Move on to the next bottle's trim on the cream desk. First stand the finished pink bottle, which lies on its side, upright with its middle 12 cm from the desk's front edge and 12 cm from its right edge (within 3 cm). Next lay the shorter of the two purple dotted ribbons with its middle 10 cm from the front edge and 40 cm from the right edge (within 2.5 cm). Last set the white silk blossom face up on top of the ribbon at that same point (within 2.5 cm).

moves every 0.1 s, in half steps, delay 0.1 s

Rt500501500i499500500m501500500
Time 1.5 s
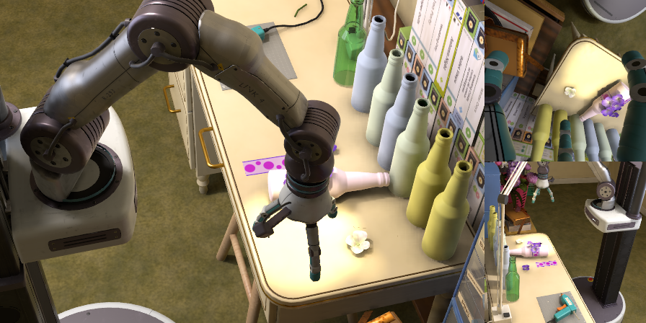C549 R524748425500600500477500597119t500431623i559534623m441534623e480658438

R505506507499504497500t500512500i490494500m510494500
R515514518499512495500
R528526535499522490500t500511500i491495500m509495500
R538536550499532486500t500507499i491495499m509495499
R549546563501540482500t500506500i491495500m509495500
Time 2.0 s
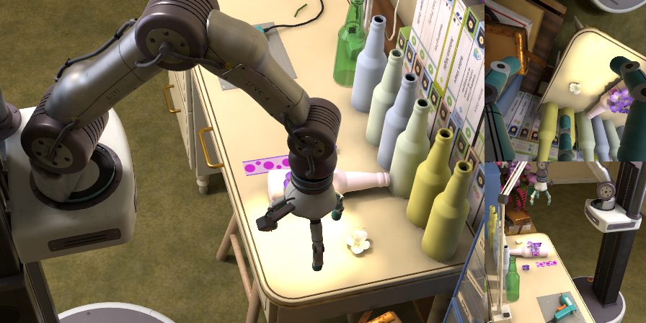C549 R529752430505600499487502599099t500444623i549528624m451528624e482659440

R554552570505546480500t500505500i491495500m509495500
R558556575507550479500t500505500i491495500m509495500
R559556578511550476500t500506500i496498500m504498500
R555562573513546477500t500508500i496498500m504498500
R549568567513538482500t500505500i499500500m501500500
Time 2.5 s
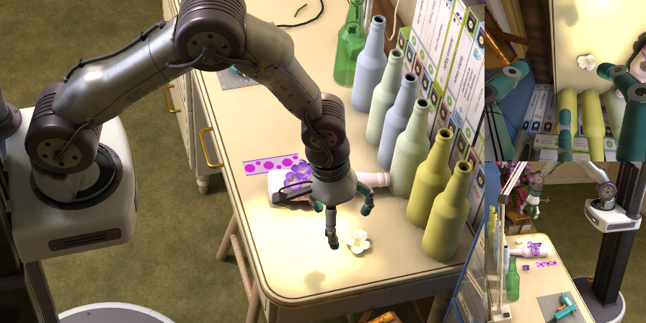C549 R544766447522598499528495596077t500453623i538522623m462522623e491667448

R540576555511526488500t500504500i489493499m511493499
R530582540507514492500t500501500i498499500m502499500
R523584529t500503500i496497500m504497500
R517580523502500497500i503502500m497502500
R511568518501498498500
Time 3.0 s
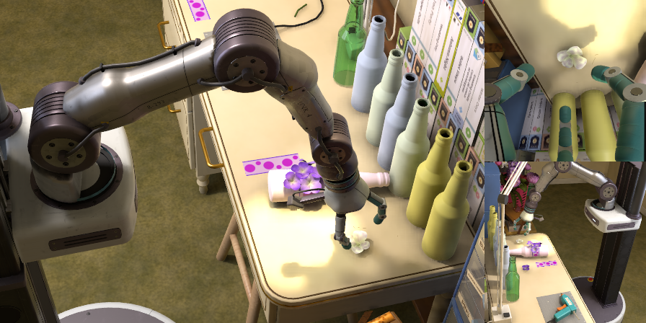C549 R553786458529596502542486590065t500458623i533519623m467519623e502683455

R507552511501496498500
R503532506
R501514503
hold
hold
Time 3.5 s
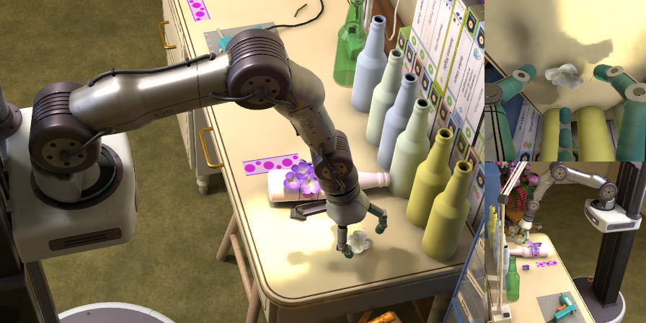C549 R554796461529596502540485590067t500459623i535520623m465520623e507693457

hold
hold
hold
R498498496
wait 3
R499500497
R501504498
R500510500
R500512500
R500512500
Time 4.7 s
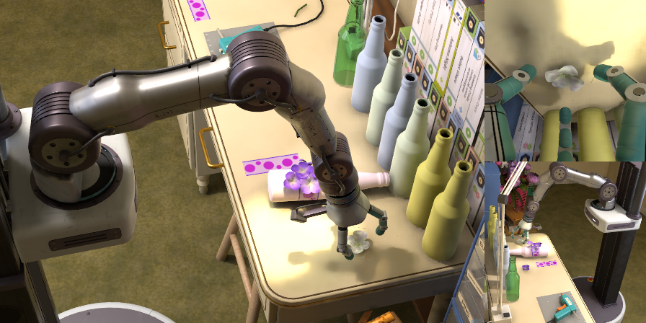C549 R554797461529596502540485590067t500459623i535520623m465520623e507694457

R500510500
R498510499
R499510497
R499510497
R498510499
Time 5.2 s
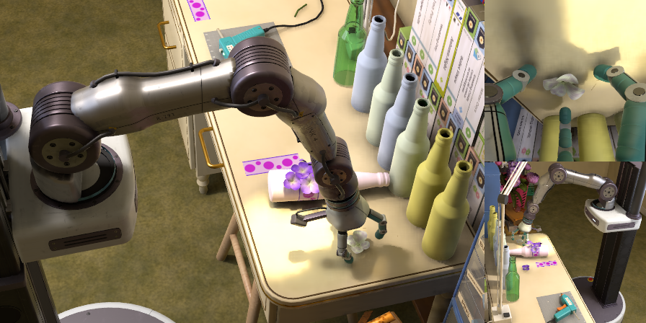C549 R555800461529596502540485590067t500459623i535520623m465520623e508697457

R498498499
hold
hold
hold
hold
hold
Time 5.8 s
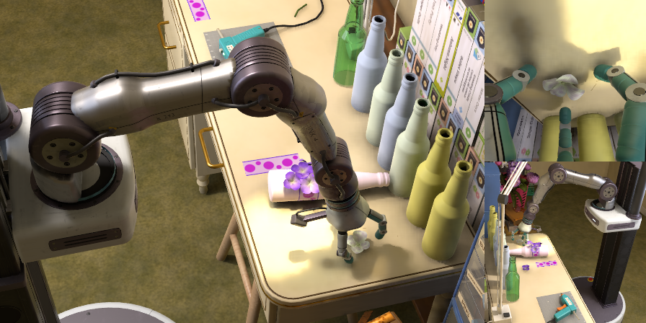C549 R555800461529596502540485590067t500460623i535520623m465520623e508697457

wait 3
Rt500505500i496498500m504498500
hold
Rt500505500i496498500m504498500
Rt500505500i496498500m504498500
Rt500505500i496498500m504498500
Rt500505500i496498500m504498500
Rt500506500i496498500m504498500
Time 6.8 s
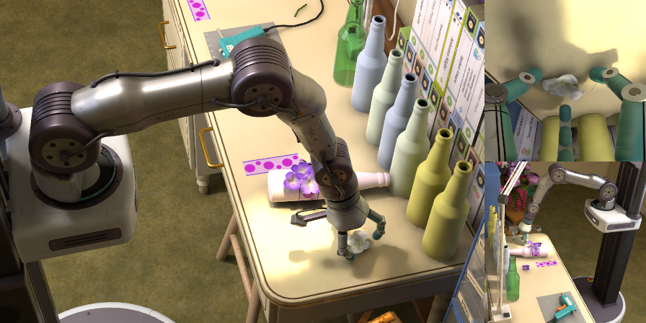C549 R555800461529596502540485590055t500467623i530517623m470517623e508697457

Rt500506500i496498500m504497500
Rt500506500i496498500m504497500
Rt500506500i496498500m504497500
Rt500506500i496498500m504498500
Rt500506500i496498500m504498500
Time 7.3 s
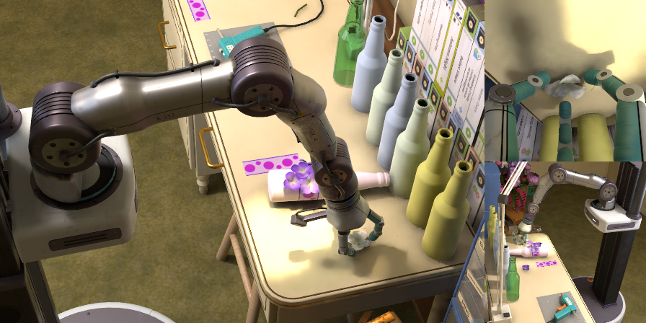C549 R555800461529596502540485590041t500475623i525514623m476514623e508697457

Rt500506500i496498500m504497500
Rt500505500i496498500m504498500
Rt500505500i496498500m504497500
Rt500505500i496498500m504497500
Rt500505500i496498500m504497500
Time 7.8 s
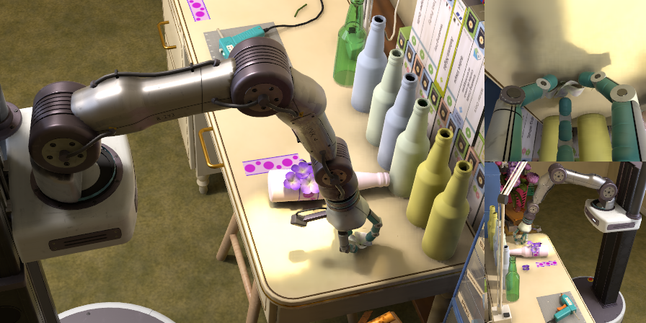C549 R555800461529596502540485590027t500484623i520511623m481511623e508697457

Rt500505500i496498500m504497500
Rt500505500i496498500m504497500
Rt500506500i496498500m505497500
Rt500500499i496497500m500500499
Rt500499499i496497500m500500499
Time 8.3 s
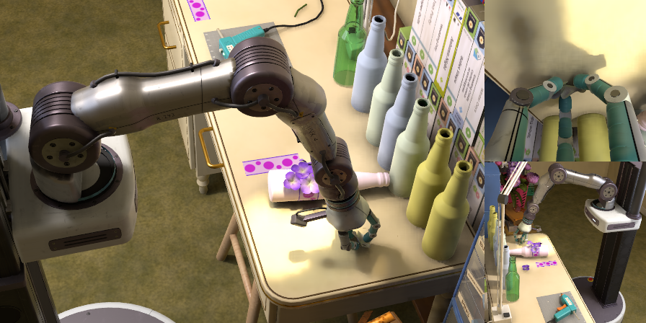C549 R555800461529596502540485590016t500490624i515508623m485509624e508697457

Ri495497500
R499498497i495497500
Rt500503499i497498498m504498498
Rt500506497i494496495m509495496
Rt500504498i497498497m506496497
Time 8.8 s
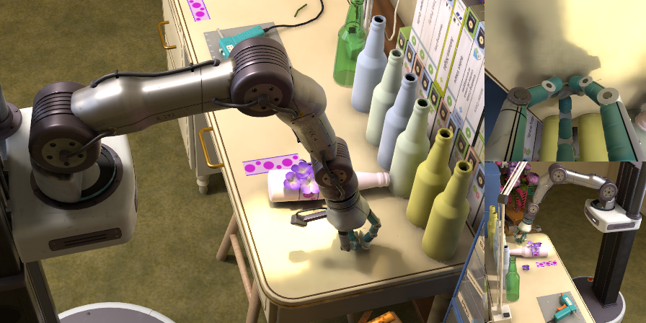C549 R555800461529596502540485590013t500489623i510506624m484509623e508697457

hold
Rt500503499i497498498m506496497
hold
hold
hold
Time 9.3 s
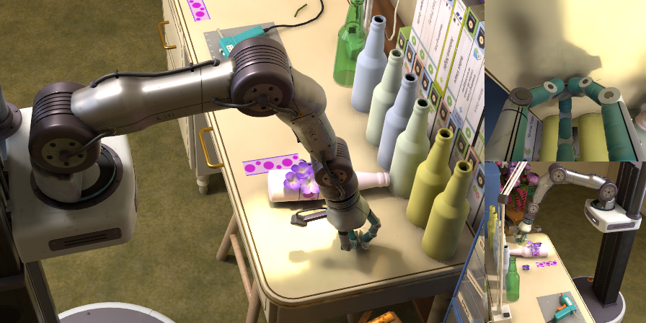C549 R555800461529596502540485590010t500491622i509505622m486508622e508697457

Rm507496497
Rt500503498
Ri496498498
Rt500504498
hold
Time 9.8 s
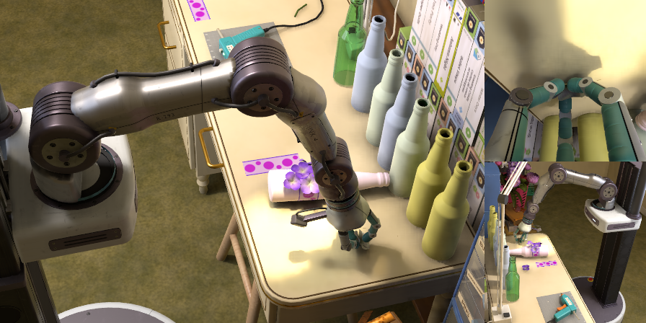C549 R555800461529596502540485590010t500492622i509505622m486508622e508697457

R498496499
R497480501i496498498m507496497
R495460504501498498500m508496497
R493434508m508496497
R491414511499496497500m508497497
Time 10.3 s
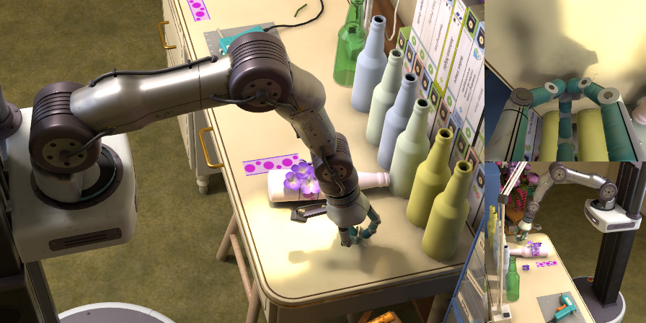C549 R555796461530595502540485590008t500493622i508504621m487508622e507693458

R485400522500494496500m508496496
R477400535500490496500t500504498m508496496
R465420561501484494500m508496496
R456444581501478494500m508496496
R448468595502474492500m508496496
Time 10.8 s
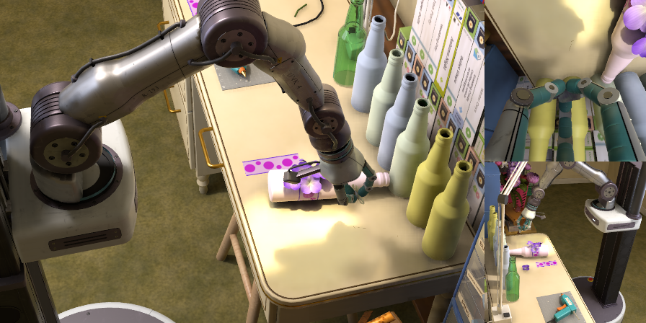C549 R550773469534594505532483593007t500493621i507504621m487507622e497674461

R444482602502470492500
R442494605502470492500
R442500605504470493500
R442508605505470491500
R442516605505468491500
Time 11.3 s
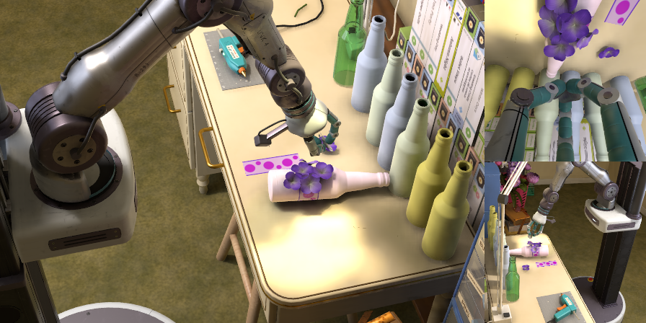C549 R537769494538591516507480598007t500493621i507504621m487507622e488668473

R442524605507468492500i498499500m509496496
R445532604506470494500m509496496
R444540602506472494500m509497495
R446546598507472492500i497499499m508497496
R447548596508472493500m509497496
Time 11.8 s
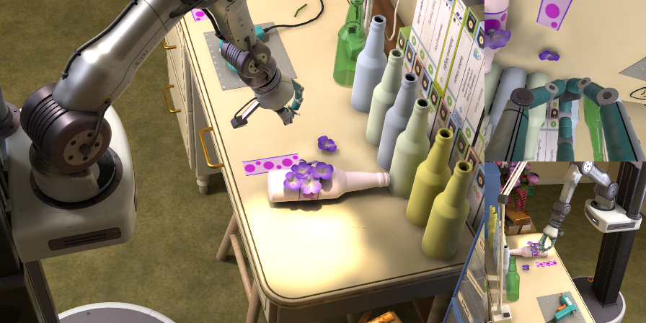C549 R524775520538588529480477595007t500493621i508504622m488507622e484673488

R447550596508474493500m508497496
R448550595508476493500m509497496
R452550588507478495500m509497496
R463552564506484497500m509497496
R476556537504490498500m509497496
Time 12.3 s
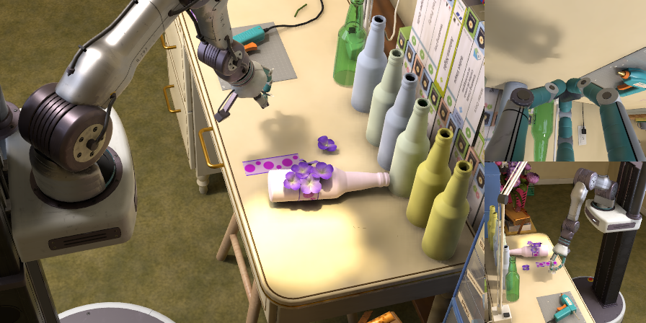C549 R512788544535584542459473587006t500493621i507504622m488507622e479686504

R488550516m509497496
R495542504m509497496
R498524499m509497496
Rm509497496
Rm509497495
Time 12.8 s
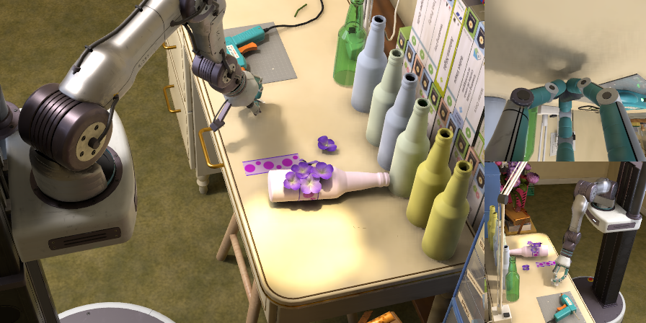C549 R509799549533583545455472585006t500493621i507504622m488507622e479697509

Rm509497495
Rm509497495
Rt500503499m509497496
R502498497m509497496
Rm509497496
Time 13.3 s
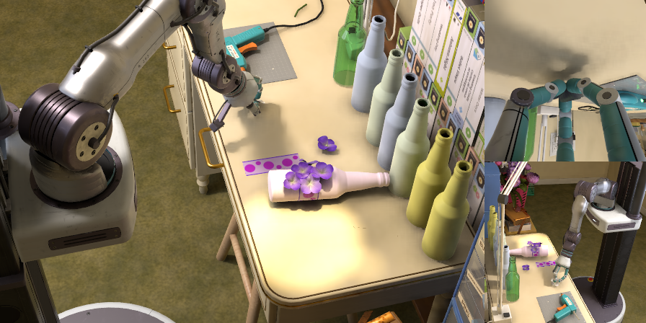C549 R509799550533583545455472585006t500493621i507504622m488507622e479697509

Rm509497495
R502500497m509497495
Rm509497495
Rm509498496
R500498496496500502500t500502499i499499499m504499498
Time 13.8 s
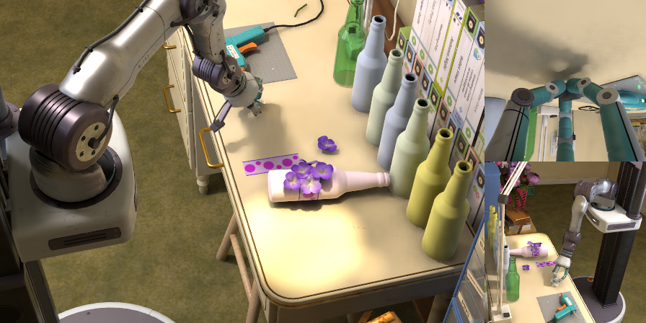C549 R509799549534583545455472585006t500493622i507504622m488507622e479698509

R499500495488500509500t500500499i499500500m500500501
R499502495479500516500t500498500i502501500m498501500
R499502495473500519500t500495500i504502500m497502500
R498500492477500517500t500488501i509505501m493504500
R494498487485500510500t500488501i509505501m492505500
